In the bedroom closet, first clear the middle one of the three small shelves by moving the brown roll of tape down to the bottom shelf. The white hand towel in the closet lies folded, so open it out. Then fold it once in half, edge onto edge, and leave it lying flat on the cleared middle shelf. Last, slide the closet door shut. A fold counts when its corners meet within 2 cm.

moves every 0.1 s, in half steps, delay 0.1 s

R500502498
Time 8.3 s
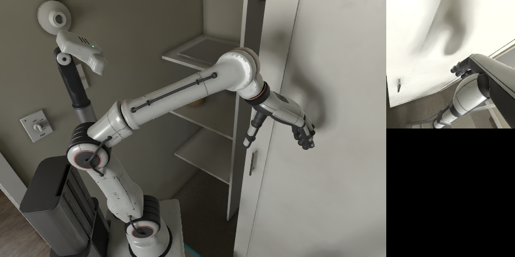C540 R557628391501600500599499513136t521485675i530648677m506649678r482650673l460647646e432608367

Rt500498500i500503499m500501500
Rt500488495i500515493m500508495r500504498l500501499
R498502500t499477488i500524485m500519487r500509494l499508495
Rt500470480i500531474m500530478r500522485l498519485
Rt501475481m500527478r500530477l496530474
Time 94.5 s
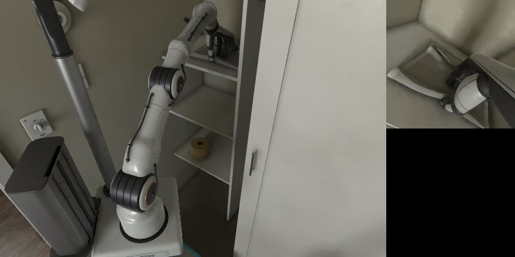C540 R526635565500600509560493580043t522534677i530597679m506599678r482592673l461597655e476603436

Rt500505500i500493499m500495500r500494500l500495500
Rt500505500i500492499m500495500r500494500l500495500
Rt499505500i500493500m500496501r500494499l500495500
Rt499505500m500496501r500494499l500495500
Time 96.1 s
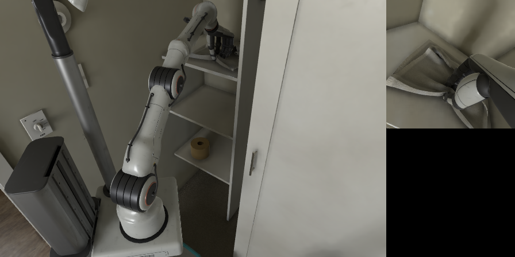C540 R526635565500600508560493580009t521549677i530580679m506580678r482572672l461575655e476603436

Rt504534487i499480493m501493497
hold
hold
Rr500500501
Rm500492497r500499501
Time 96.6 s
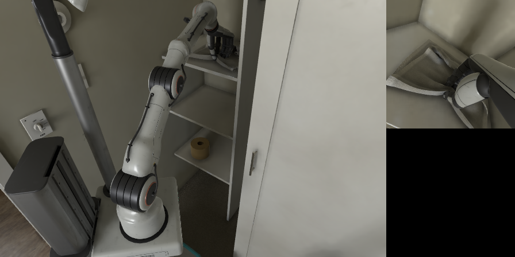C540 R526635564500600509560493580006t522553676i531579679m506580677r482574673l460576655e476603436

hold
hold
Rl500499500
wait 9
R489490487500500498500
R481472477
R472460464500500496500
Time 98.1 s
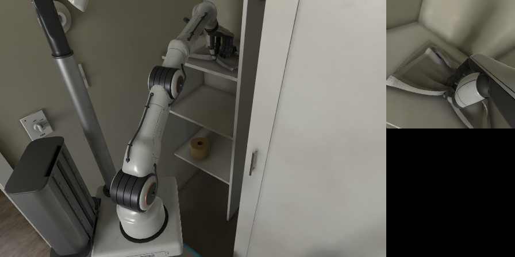C540 R526634564500600509560493579005t522553676i531579679m506580677r482573673l460575655e475601435

R466462454502500494500
R455472441502500494500
R450482431500502496500i497480492
R444486425500502496500
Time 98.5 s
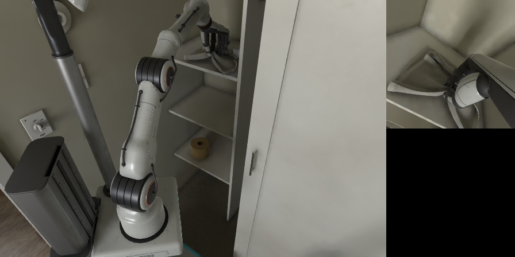C540 R519627555504599510560489579005t522553676i531579679m506580677r482573673l460575655e468587422

R440488421500500496500
R438490417498500496500
R437496414498500496500
R435502412
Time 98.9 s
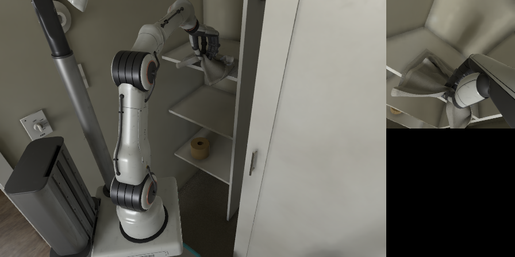C540 R506624539508599512560486579005t521553676i529579679m506580677r482573673l460575655e459575402

R433506410
R433512408
R435520410
R442542421
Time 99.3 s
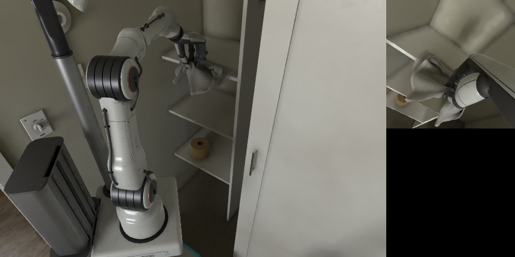C540 R492625520509599513560484578005t521553676i529579679m506580677r482573673l460575655e452569380

R452570433
R468596456
R485612477
R498616496498500500500
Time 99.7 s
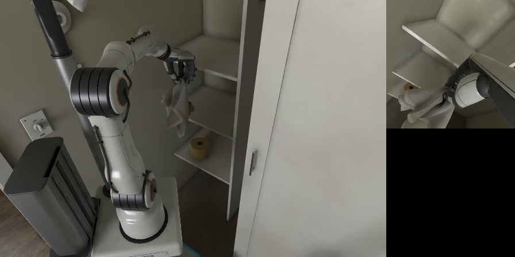C540 R481639505509599512560485579005t521553676i529579679m506580677r482573673l460575655e450568366

R508616504
R515612515502500498500
R523608525504500496500
R526602533506500496500
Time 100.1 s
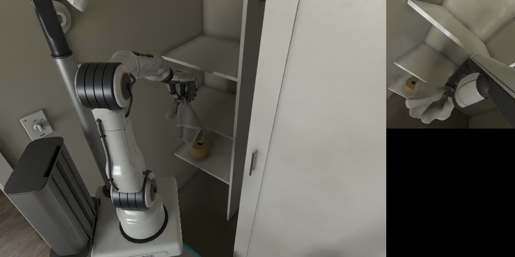C540 R482664507510599512560485579005t521553676i529579679m506580678r482573673l460575655e451568374

R530600536506500496500
R528586532506500496500
R521564525
R513536515504502498500
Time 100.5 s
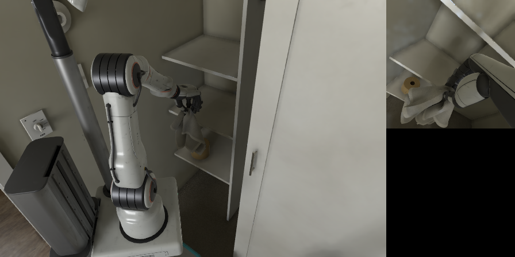C540 R488685514511598515559481579005t521553676i529579679m506580678r482573673l460575655e454571391

R508512504504502498500
hold
hold
Rt504531488
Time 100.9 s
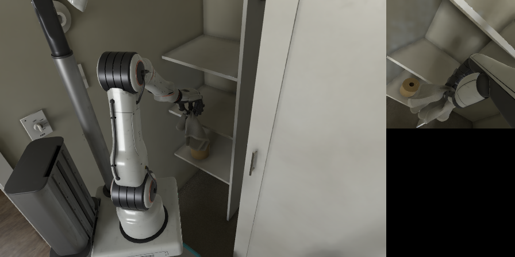C540 R489690516512598516559480578005t521554676i529579679m506580678r482573673l460575655e454572395

hold
hold
R502502500
hold
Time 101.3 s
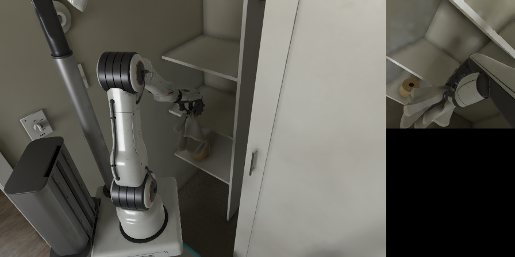C540 R489690517512598517559479578005t521554676i529580679m506580678r482573673l460575655e454572395

hold
R502500498
hold
R500500498
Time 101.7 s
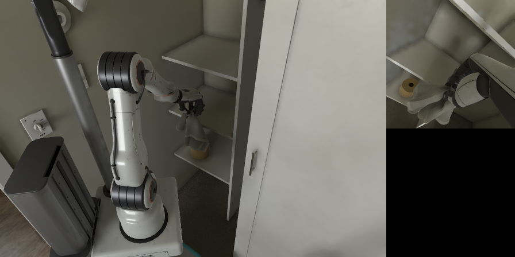C540 R490690517512598517559479578005t521554676i529580679m506580678r482573673l460575655e454572396

hold
hold
hold
hold
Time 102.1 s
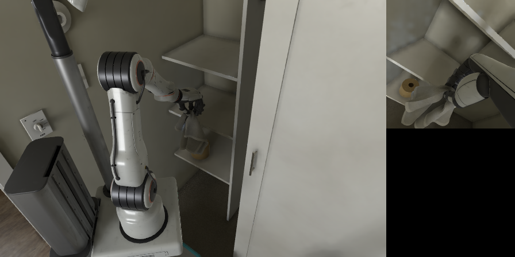C540 R490689517512598517559479578005t521554676i529580679m506580678r482573673l460575655e454572396

hold
hold
hold
hold
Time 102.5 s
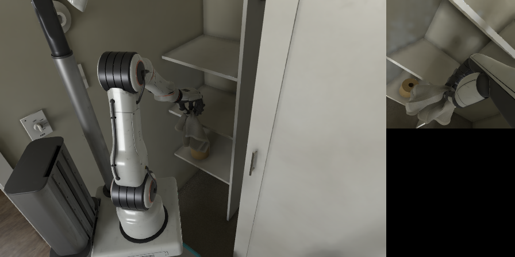C540 R490689517512598517559479578005t521554676i529580679m506580678r482573673l460575655e454572396

hold
hold
hold
hold
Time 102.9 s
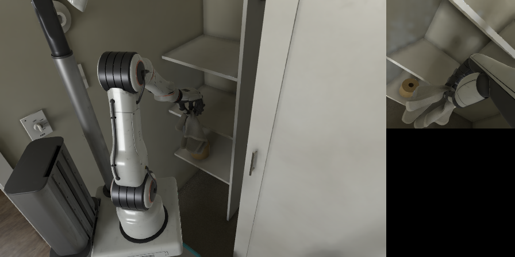C540 R490689517512598517559479578005t521554676i529580679m506580678r482573673l460575655e454572396

hold
hold
hold
hold
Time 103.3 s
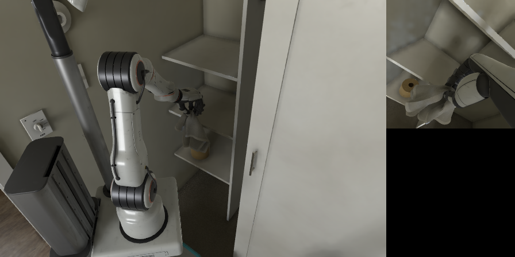C540 R490689517512598517559479578005t521554676i529580679m506580678r482573673l460575655e454572396

hold
hold
hold
hold
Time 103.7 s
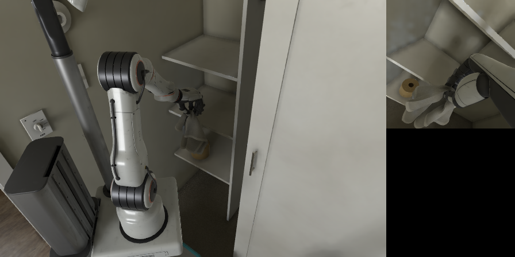C540 R490689517512598517559479578005t521554676i529580679m506580678r482573673l460575655e454572396

hold
hold
hold
hold
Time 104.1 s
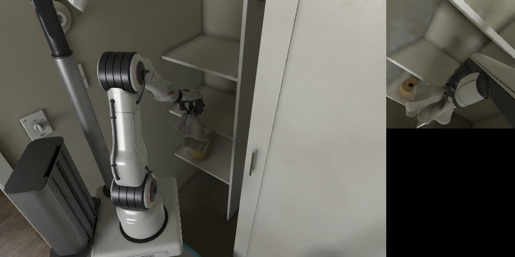C540 R490689517512598517559479578005t521554676i529580679m506580678r482573673l460575655e454572396

hold
hold
hold
hold
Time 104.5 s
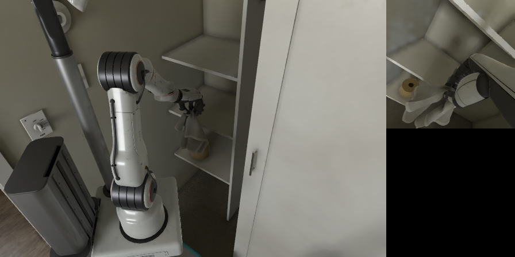C540 R490690517512598517559479578005t521554676i529580679m506580678r482573673l460575655e454572396

hold
hold
hold
hold
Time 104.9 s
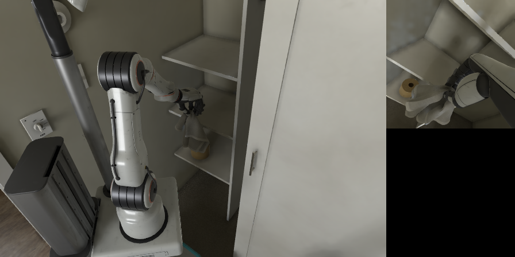C540 R490689517512598517559479578005t521554676i529580679m506580678r482573673l460575655e454572396

hold
hold
hold
hold
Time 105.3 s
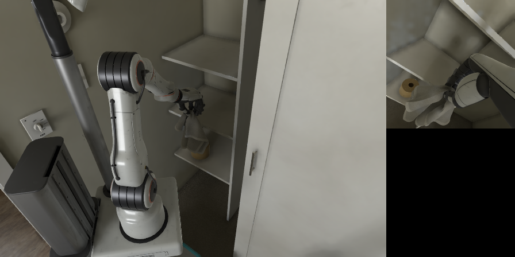C540 R490689517512598517559479578005t521554676i529580679m506580678r482573673l460575655e454572396

hold
hold
hold
hold
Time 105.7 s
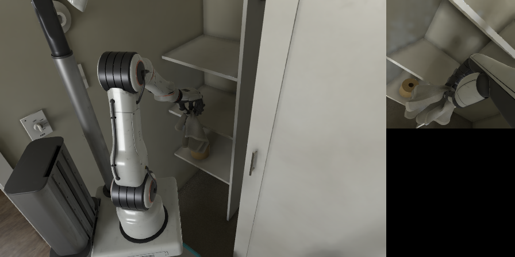C540 R490689517512598517559479578005t521554676i529580679m506580678r482573673l460575655e454572396

hold
hold
hold
hold
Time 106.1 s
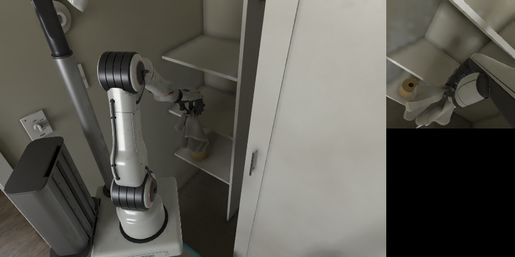C540 R490689517512598517559479578005t521554676i529580679m506580678r482573673l460575655e454572396

hold
R517514521500500498500
R534526544498500498500
R547536561496500498500
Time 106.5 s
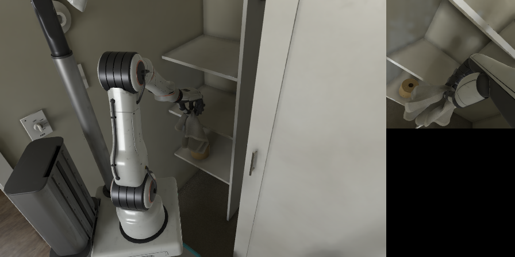C540 R491690519513598517559479578005t521554676i529580679m506580678r482573673l460575655e455573398

R551536565498502496500
R552538569500502494500
R552534569502502494500
R552530569502502494500
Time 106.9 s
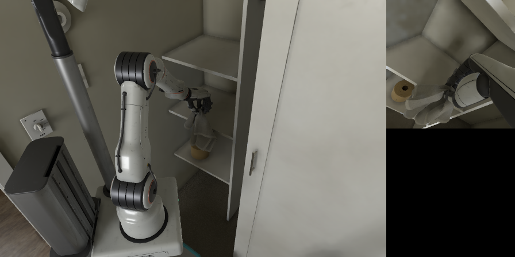C540 R502698533515598513559480578005t521554676i529580679m506580678r482573673l460575655e460581414

R554528571504504494500
R554528573506504492500
R554526571509504490500
R552526569511504491500
